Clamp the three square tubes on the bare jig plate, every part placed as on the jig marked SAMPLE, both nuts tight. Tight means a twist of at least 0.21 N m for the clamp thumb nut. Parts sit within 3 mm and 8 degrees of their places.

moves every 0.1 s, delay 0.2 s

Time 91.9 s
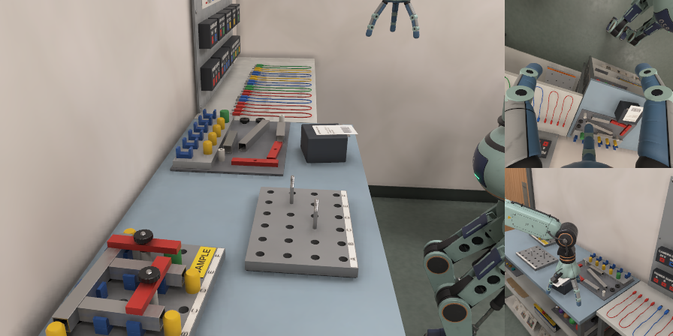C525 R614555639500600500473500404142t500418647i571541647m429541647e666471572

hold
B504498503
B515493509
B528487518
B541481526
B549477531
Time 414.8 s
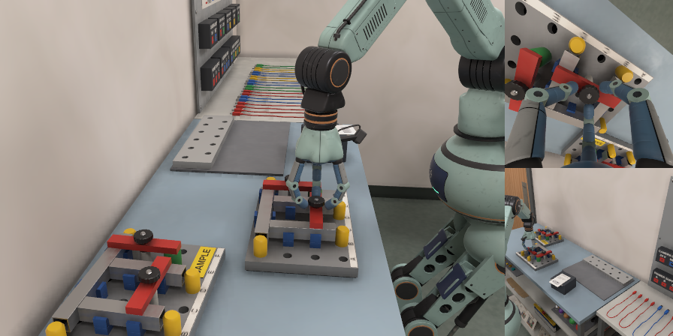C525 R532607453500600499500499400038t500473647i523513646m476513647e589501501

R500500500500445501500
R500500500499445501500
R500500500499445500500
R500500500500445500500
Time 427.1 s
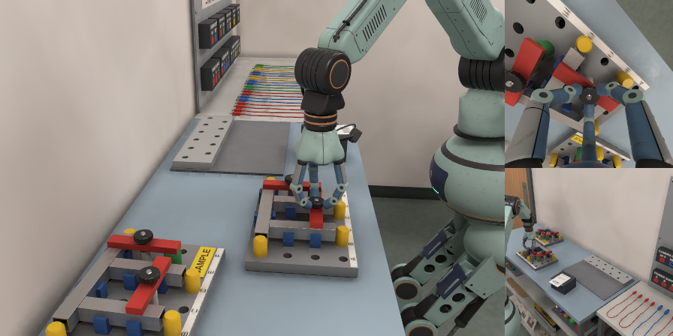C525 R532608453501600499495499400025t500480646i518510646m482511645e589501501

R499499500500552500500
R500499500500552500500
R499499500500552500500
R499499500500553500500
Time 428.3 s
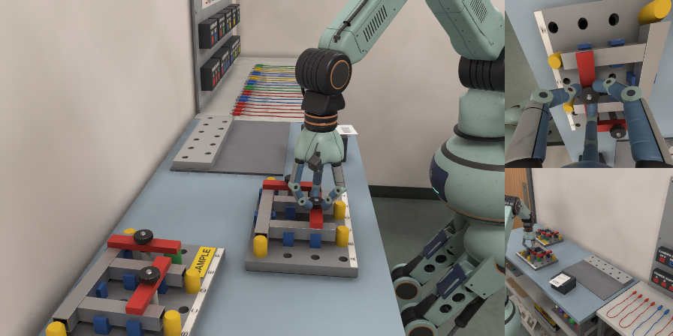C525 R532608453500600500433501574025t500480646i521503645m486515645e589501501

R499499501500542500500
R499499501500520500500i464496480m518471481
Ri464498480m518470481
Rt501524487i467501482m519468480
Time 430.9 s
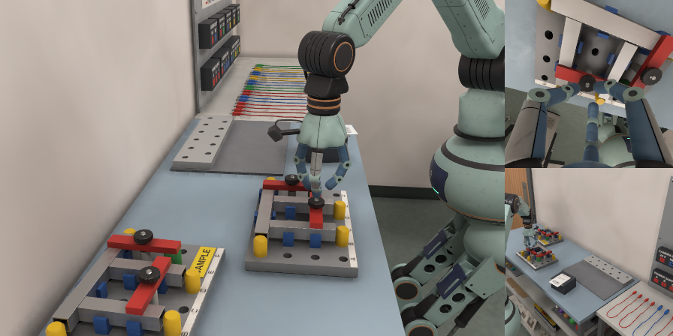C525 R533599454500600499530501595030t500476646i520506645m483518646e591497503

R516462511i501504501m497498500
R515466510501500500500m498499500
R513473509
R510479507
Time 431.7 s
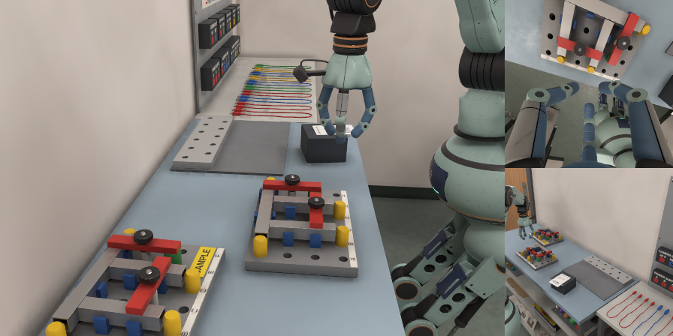C525 R544575461499600501530500595035t500474647i522513646m478513646e605483514

R500501500
hold
hold
hold
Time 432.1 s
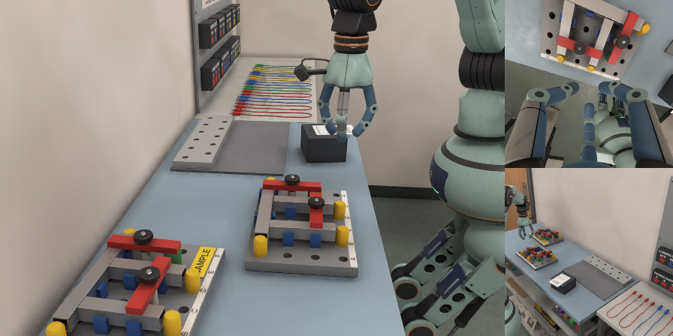C525 R544575461500600501530499595035t500474647i522513646m478513646e606483514

hold
hold
hold
hold
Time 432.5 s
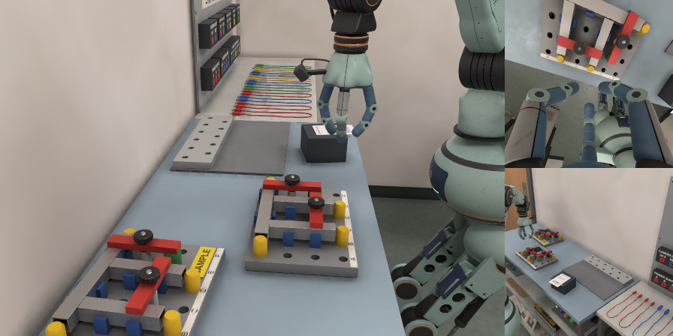C525 R544575461500600501530499595035t500474647i522513646m478513646e606483514

hold
hold
hold
hold
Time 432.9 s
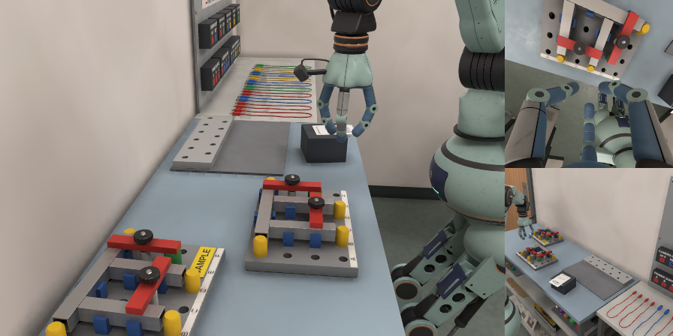C525 R544575461500600501530499595035t500474647i522513646m478513646e606483514

done
